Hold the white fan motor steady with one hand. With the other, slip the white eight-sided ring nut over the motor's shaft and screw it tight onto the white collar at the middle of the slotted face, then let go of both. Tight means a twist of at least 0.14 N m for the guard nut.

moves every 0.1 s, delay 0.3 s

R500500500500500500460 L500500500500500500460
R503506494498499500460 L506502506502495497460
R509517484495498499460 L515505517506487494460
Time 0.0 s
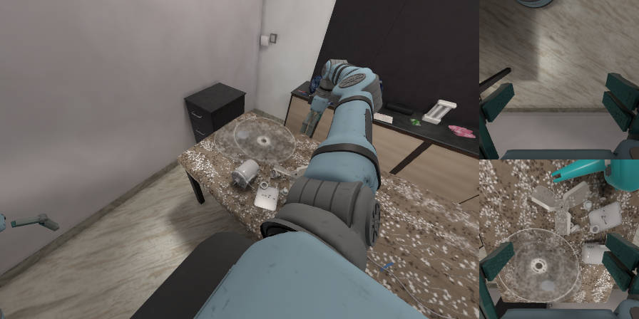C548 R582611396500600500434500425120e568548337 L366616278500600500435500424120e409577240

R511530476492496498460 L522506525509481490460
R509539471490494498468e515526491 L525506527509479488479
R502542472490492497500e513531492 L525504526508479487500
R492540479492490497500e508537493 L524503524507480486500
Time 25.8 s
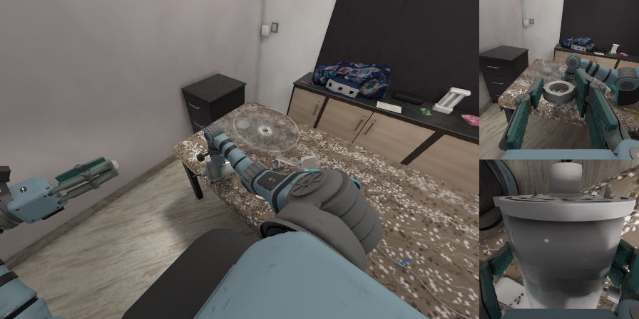C549 R476657368497600497465502593111e515607323 L416580315558513580581487443045e421602233

R466480470497498516500 L505491494502501496500
R468479467496498516500 L504493495501501497500
R469480465495498517500 L503496496
R469484464494498517500
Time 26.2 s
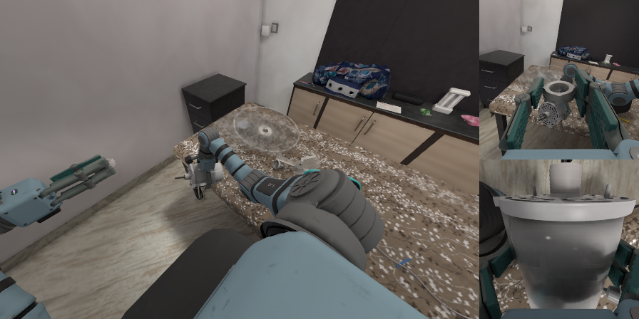C549 R460652358475597494463496593111e515611319 L418576312560507580579481442045e422604232

R470489462493498517500
R471490462492498518500
R472488460491499519500
R474485460490501519500
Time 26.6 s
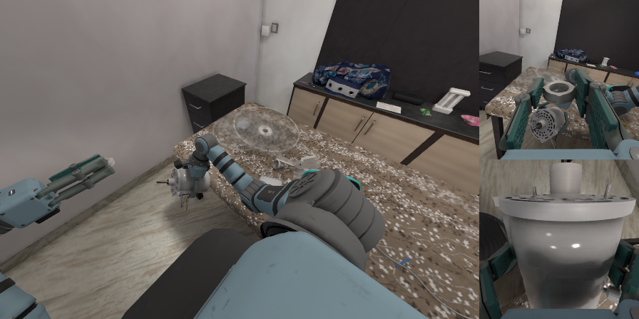C549 R447647344454588488462493592111e515616313 L419574311561505579578480441045e422604232

R476481459489501519500
R478478460488502519500
R480473461487503520500
R484471464486504520500
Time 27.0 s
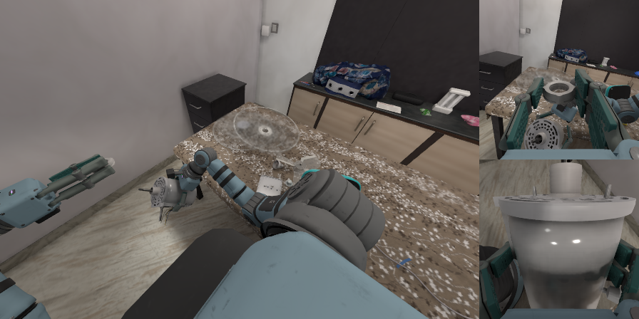C549 R435644328433571478464495593111e517621304 L419575311561505579578480441045e422604232

R487468467485504520500
R489465470484505519500
R493464476485506517500
R495463481486506515500
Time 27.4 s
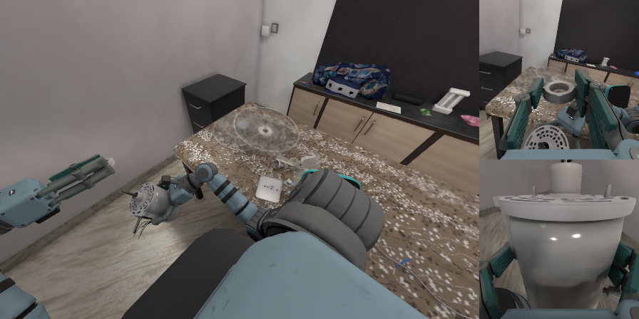C548 R428636315417549472469502595111e519626293 L419575311561505579578480441045e422604232

R497467489490503510500
R498469496495501506500
R499474501498500503500
R499479502
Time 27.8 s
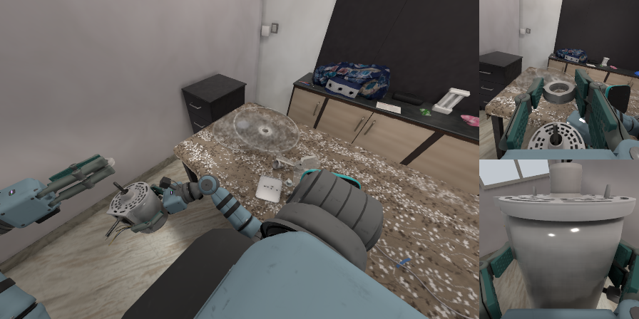C548 R423621304406518472475517595111e521628283 L419574311561505579578480441045e422604232

R499487501
R500493499
hold
hold
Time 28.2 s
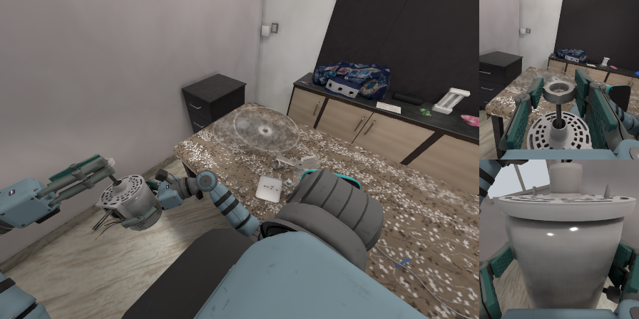C549 R422612304405514472475520595111e519628284 L419575311561505579578480441045e422604232

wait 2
R502497500 L502498498
hold
R502497499
hold
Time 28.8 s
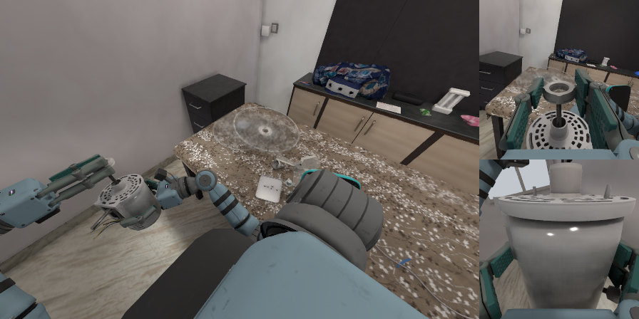C548 R422612304405514472475519595111e519628284 L419575311561505579578480441045e422604232

hold
hold
L502507497
L502515495
L502520494
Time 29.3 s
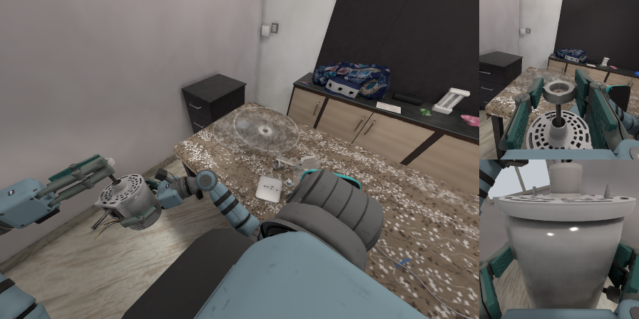C548 R422612304405514472475519595111e519628284 L419574311561505579578480441045e422604232

L503521494500501501500
L504518495
L504513497
L503506498
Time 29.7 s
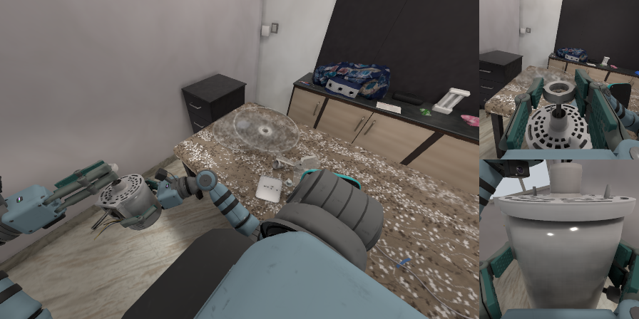C548 R422612304405514472475519595111e519628284 L419580310561505579578480441045e424607230

L502502498499500500500
L501499499
hold
L501499499
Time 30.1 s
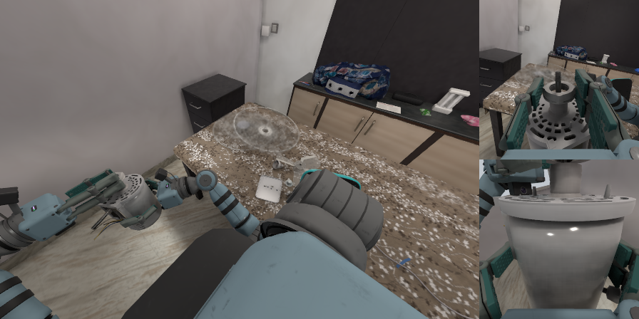C548 R422612304405514472475519595111e519628284 L420586309561505579578480441045e426610228

L501500499
L500501499500500501500
L501502499
L502504498
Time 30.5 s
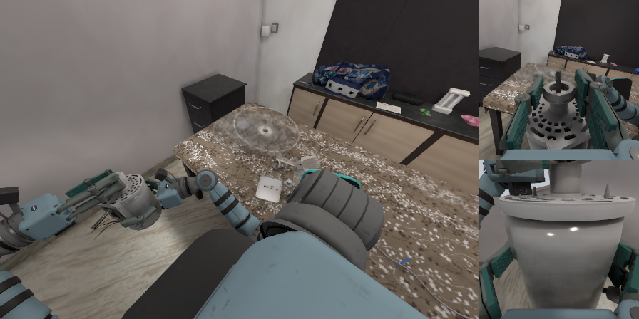C548 R422612304405514472475519595111e519628284 L420586309561506579578480441045e425610228

L502505498
L502506498
L502505498
L502504498
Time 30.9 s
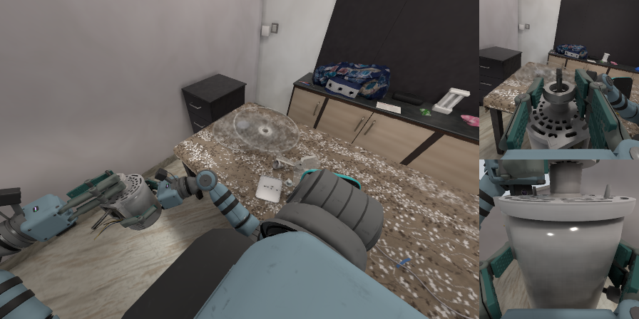C548 R422612304405514472475519595111e519628284 L420587309561506579578480441045e426610227

hold
hold
hold
L501499499500500500512
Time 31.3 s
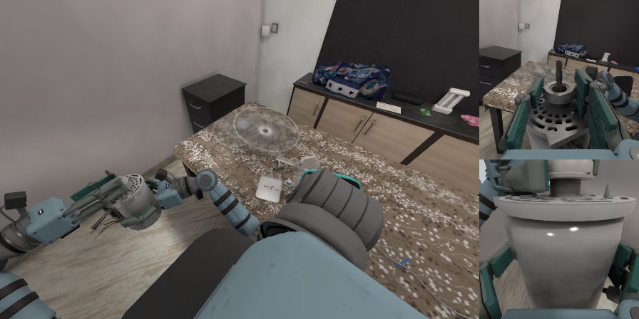C548 R422612304405514472475519595111e519628284 L420590308561506579578480441045e427611227

hold
hold
hold
R501499500505500500500 L500500496500500502500
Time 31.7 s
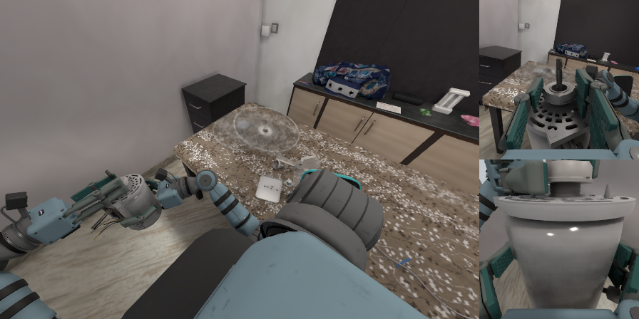C548 R422612304405514472475519595111e519628284 L420590308561506579578480441052e426611227

R501503501512498497500 L497501491500501504500
R501506502516497495500 L495503488500501506500
R501506504517497495500 L495503488499501508500
R502506504517497495500 L495505489498500508500
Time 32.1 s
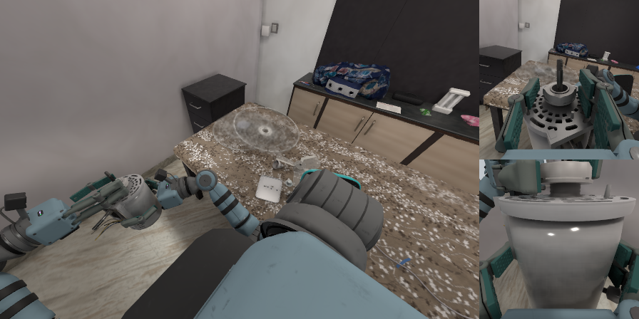C549 R422613305405516473475515596111e519628284 L420590308561507579578481441057e426611226

R503505505517496495500 L496506490498499508500
R503505506516496494500 L498507491498499508500
R504505508516497494500 L499508493497499508500
R504504509516497494500 L500509495497498507500
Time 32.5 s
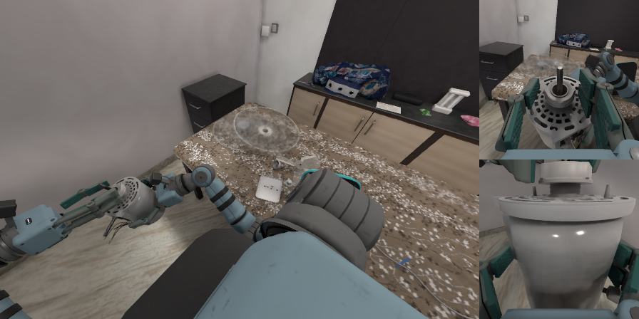C548 R423616306408529474471495596111e516627286 L418592304561514578579488441057e424611223

R505504509515497494500 L501510496496498506500
R506503510515497494500 L502512497496498506500
R507503510515497493500 L503513499495498506500
R507502511514497493500 L504514501493497504500
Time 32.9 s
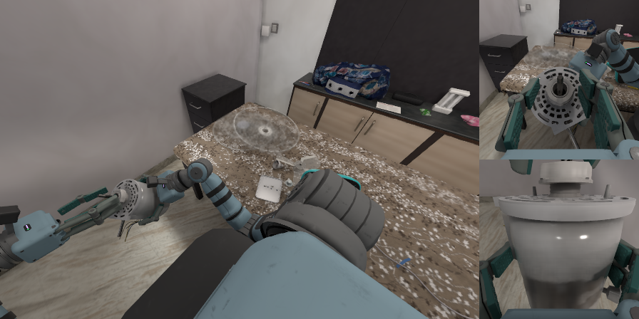C548 R424620310414546478463474589111e512626288 L416596301556525579582495443057e424612221

R508501511513497493500 L504514503491495501500
R509501512513497493500 L506514504488493496500
R509500512513497492500 L507514505485491492500
R510499512512497492500 L508513507482489488500
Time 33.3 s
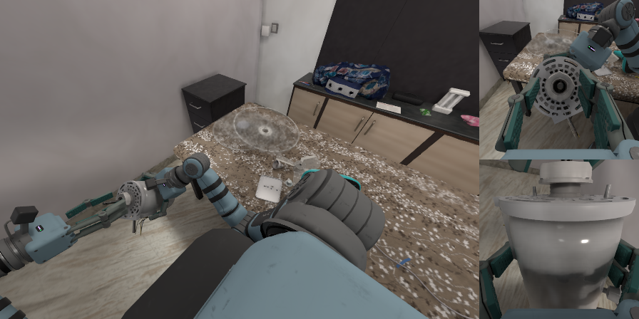C548 R426623315421559485456460580111e509624290 L417602301551535579585496447057e426614222

R511498512511498492500 L509513508480486484500
R509498510509498494500 L508510506483488486500
R505497504 L505504502491494493500
R503496500
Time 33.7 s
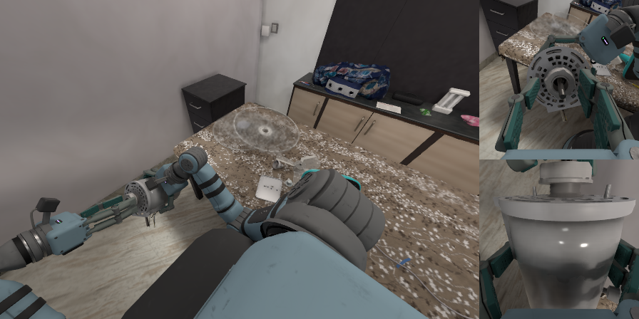C548 R430625320429570494447452570111e506622292 L420609304546547576589473463057e431614226

hold
hold
hold
L502498498501499500500
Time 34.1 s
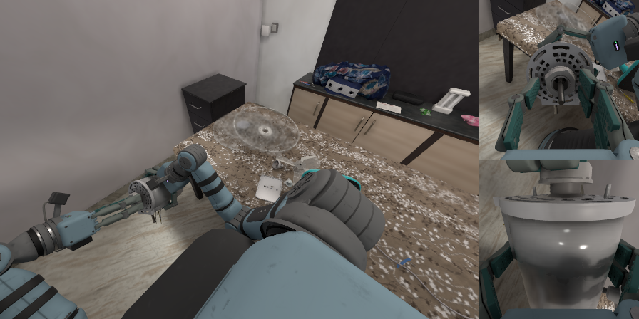C549 R431625322432573497444451566111e504622293 L421611305544551574588460475057e434614229

L503497498501499500479
hold
hold
L501499499501500500500
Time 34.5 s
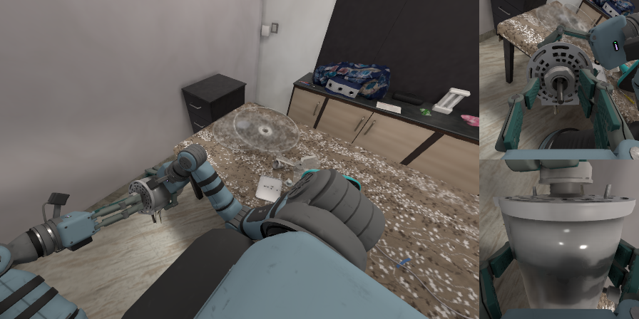C549 R431625322432573497444451566111e505621293 L421610305544551574588461475057e434614229

L501499499502502503500
L501499499510512518500
L501499499519522534500
L501499499524528541500
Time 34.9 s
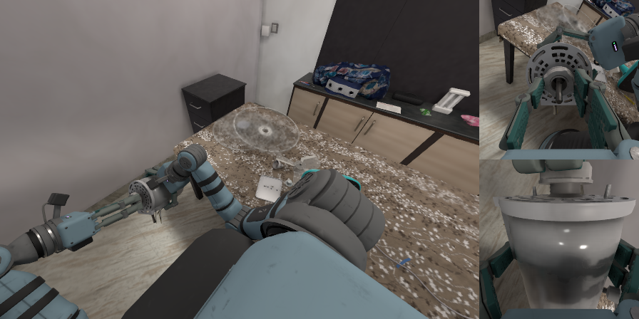C549 R431625322432573497444451566111e505622293 L422610305543550575589461475045e435614229

L501499499525529543500
L501499499524529543500
R501496499500500500500 L502499499525529544500
L502499499524529543500
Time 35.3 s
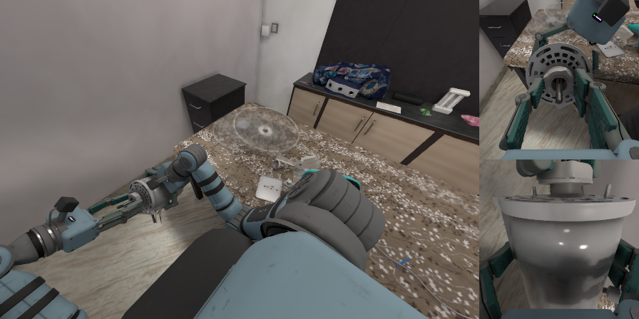C549 R431625322432573497444451566111e505622293 L422610305543550575581514444045e435614229

L502499499525530544500
L502499499524529543500
L502499498524529542500
L502499498524530543500
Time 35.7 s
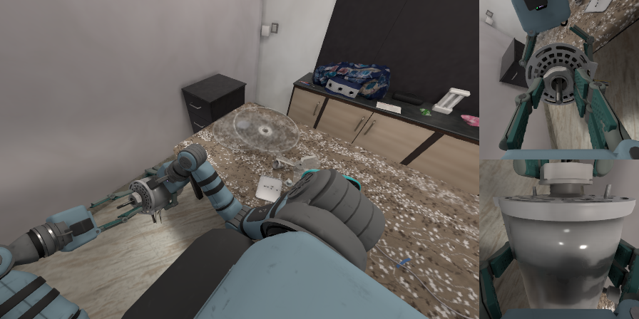C549 R431625322432573496444451566111e505621293 L422610305543550575525573437045e435614229

L502499499524529543500
L502499499524529543500
L502499499525529544500
L501499498525529544500
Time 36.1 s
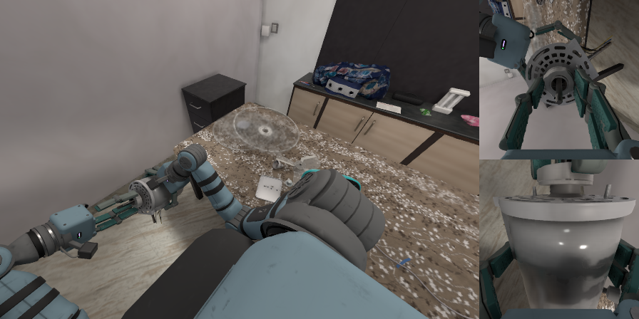C549 R431625322432573497443451566111e505621293 L422610305543550575461585465045e435614229

L501500498524529544500
L501500499523529543500
L502500499524529543500
L502499499524529543500
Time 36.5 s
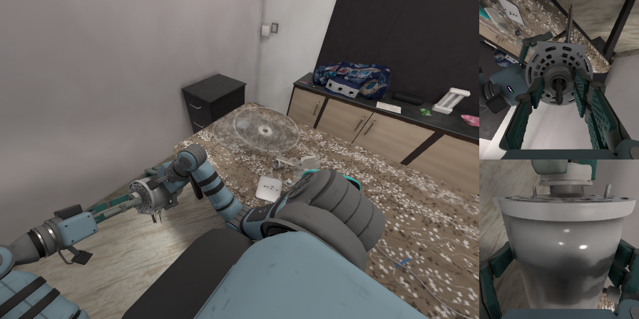C549 R431625322432573497443451566111e504621293 L422610305543550575411538525044e435615229

L502499498524528543500
L501499498525529543500
L501499499525530543500
L501499499524530544500
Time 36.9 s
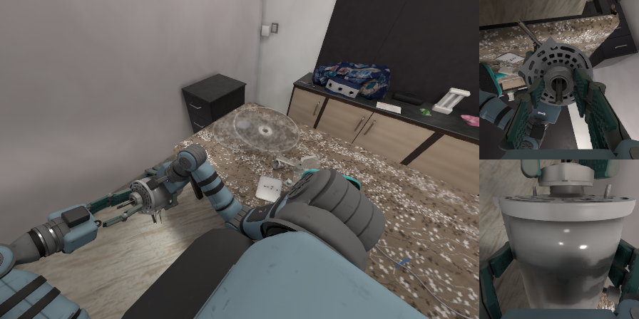C549 R431625322432573497444451566111e504621293 L422610306543551575428469562044e435614229

L501499499524529544500
L502500499525529543500
L502499498523527540511
L501499498515518526500
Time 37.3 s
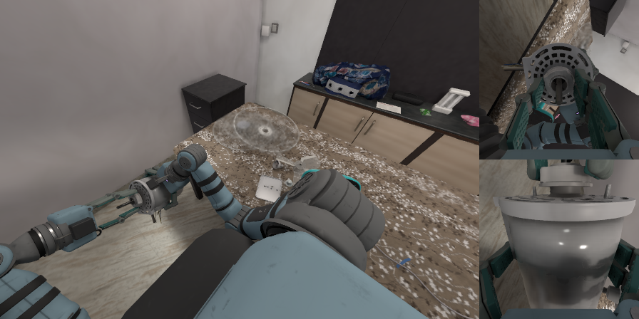C549 R431625322432573497444451566111e504621293 L422610306543551575493419559044e435614229

L501499499505507510500
L501499499501501502500
L501499499499498497500
L501499499490488482500
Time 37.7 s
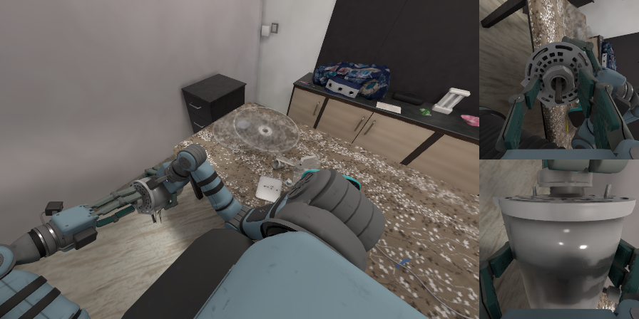C549 R431625322432573497444451566111e504621293 L422610305543550575546416530056e435615229

L501499499481477467500
L501499499476472458500
L501499499476471457500
L501499498476471457500
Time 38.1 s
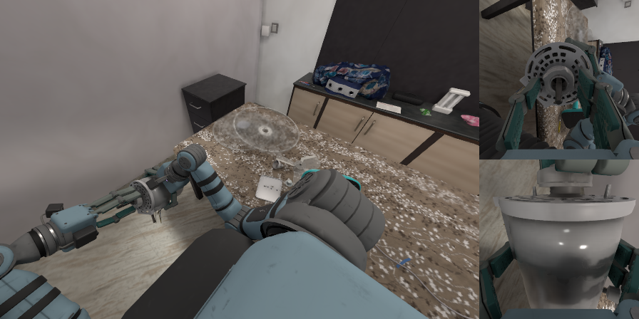C549 R431625322432573497444451566111e504621293 L422610306543551575528414542056e435614229

L501499498477471458500
L501499499477472458500
L501499499476471457500
L501499499475471457500
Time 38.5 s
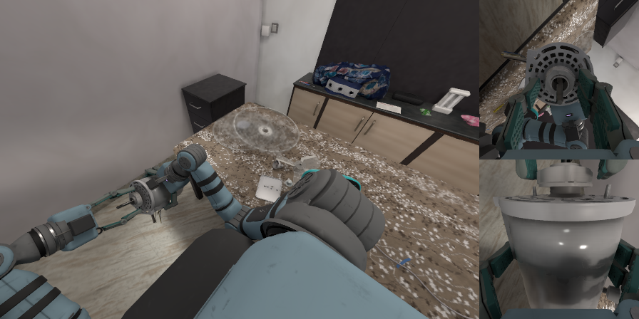C549 R431625322432573497444451566111e504621293 L422610305543550575456440566056e435614229

L501499499475471456500
L501499499476471456500
L501499498476471457500
L501499498476471457500
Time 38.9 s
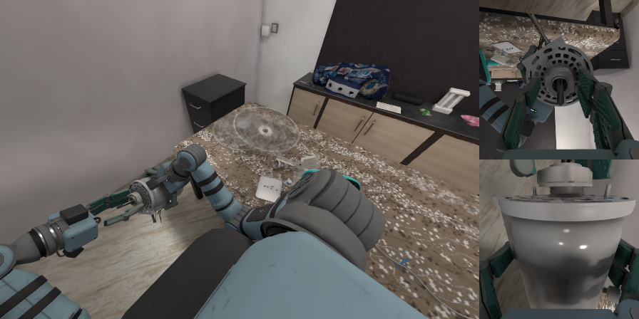C549 R431625322432573497444451566111e504621293 L422611306543551575412505547056e436614229

L501499499477471458500
L501499499476471457500
L501499499476472457500
L501499499477472458500
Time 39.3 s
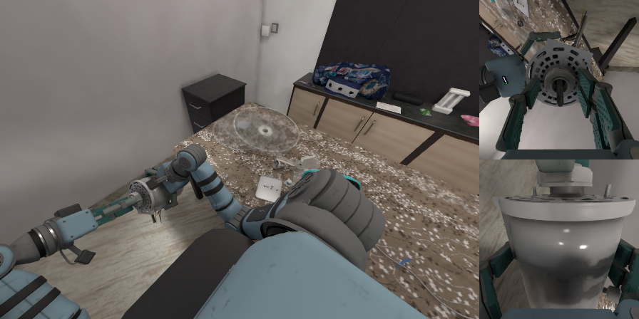C549 R431625322432573497444451566111e504621293 L422611305543550575426567497056e435614229

L501499499476471457500
L501499499476470456500
L501499499476471457500
L501499499476471457500
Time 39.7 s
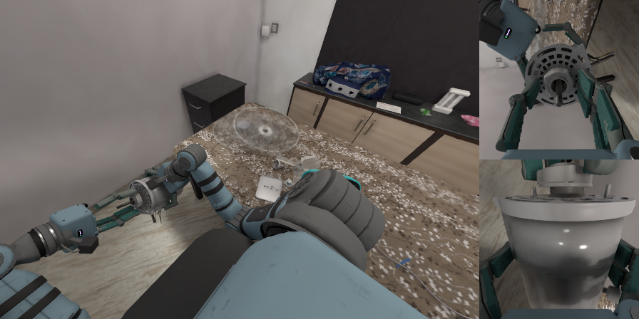C549 R431625322432573497444451566111e504621293 L422611306543550575488585449056e435614229

L501499499476472457500
L501499498476471457500
L501499498476471457500
L501499499476471458500
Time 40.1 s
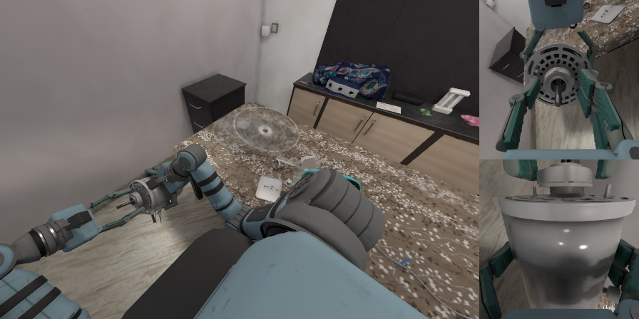C549 R431625322432573497444451566111e504621293 L422611306543550575558548434056e435614229

L501499499478473460500
L501499499486482474500
L501499498495493490500
hold
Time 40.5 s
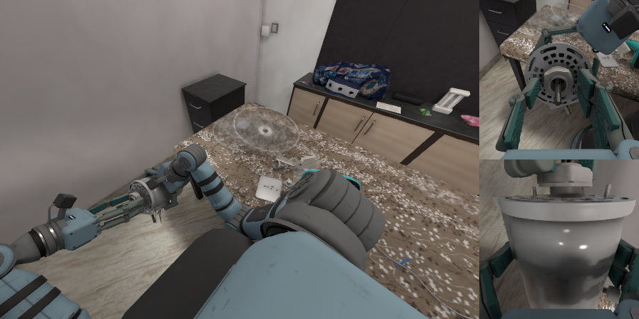C549 R431625322432573497444451566111e504621293 L422611306543551575590479462056e435614229

L501499499500501500481
hold
L501499499500500501500
hold
